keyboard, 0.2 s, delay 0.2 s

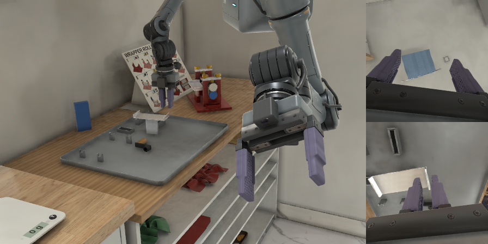R -83 520 1574, 0 100 0, 94 0 -34, 20. L 120 291 524, -11 54 -84, 81 -44 -39, 94. Base. Camera 1499, -1 35 94, 100 4 0

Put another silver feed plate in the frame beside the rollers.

R> f16 w1 e1
